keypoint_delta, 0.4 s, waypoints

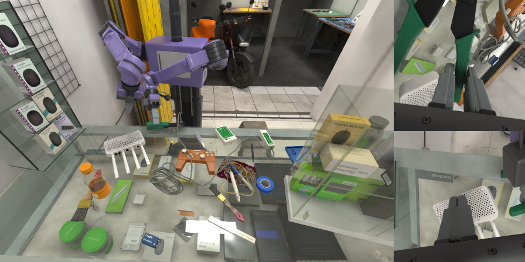R -301 450 646, -34 93 13, 92 30 24, 0. L -198 529 647, 15 63 -76, 46 -73 -51, 18. Base. Camera 1608, 0 67 74, 100 1 0

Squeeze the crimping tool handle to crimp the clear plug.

R460496493484494490493500493 L510496449482568562497534552 B500500500
